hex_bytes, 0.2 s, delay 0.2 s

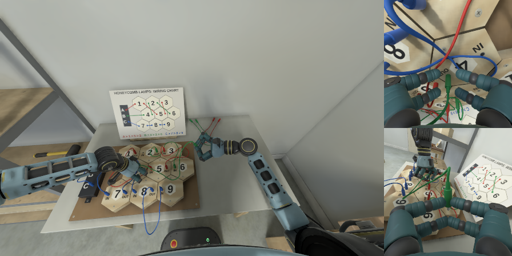R 12 487 322, -94 28 20, 11 -31 95, 4, tips 18 -10 108, 19 11 108, -19 5 107, -19 -5 107. L -257 616 267, 18 96 22, -77 0 64, 22, tips 19 19 109, 19 -19 109, -19 -20 109, -19 19 109. Base. Head -5 48. Camera 672, 0 74 67, 100 0 0

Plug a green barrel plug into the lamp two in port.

800800800800800800FFF80080080080080080080080080080080080079A7FB6BE800800800C97800800800800800800800800800800800800800800800800800
